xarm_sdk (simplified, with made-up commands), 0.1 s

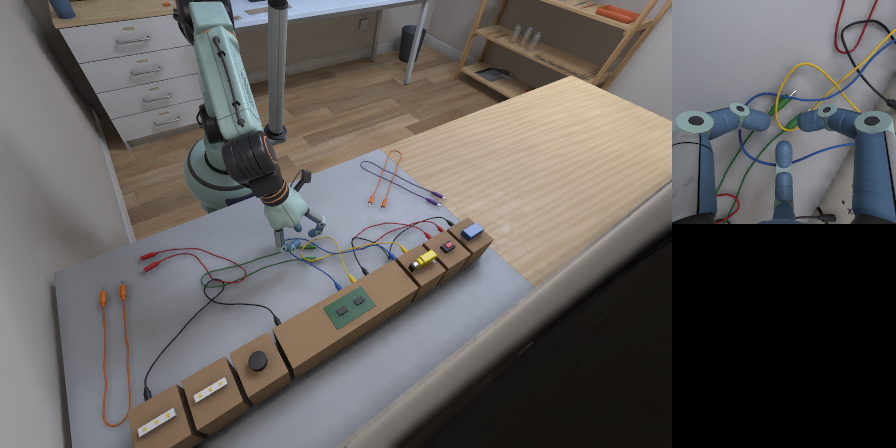R 500 7 53, 16 30 -94, 99 -9 14, 30, tips 0 -23 132, 20 12 132, -20 11 133. Base. Camera 885 -189 636, -50 38 -78, 54 84 6
arm.set_servo_cartesian([500.1, 6.6, 53.4, 171.8, -18.1, 87.4])
arm.set_gripper_position(180)
arm.move_thumb(0.0, -23.4, 132.2)
arm.move_index(19.6, 11.7, 132.4)
arm.move_middle(-19.8, 11.4, 132.8)
base.move(0.0, 0.0, 0.0)

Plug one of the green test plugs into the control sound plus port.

arm.set_servo_cartesian([508.2, 18.1, 46.1, 177.0, -10.2, 75.8])
arm.set_gripper_position(184)
arm.move_thumb(0.0, -23.6, 132.2)
arm.move_index(19.9, 12.0, 132.4)
arm.move_middle(-20.2, 11.5, 132.8)
base.move(0.2, 0.0, 0.0)
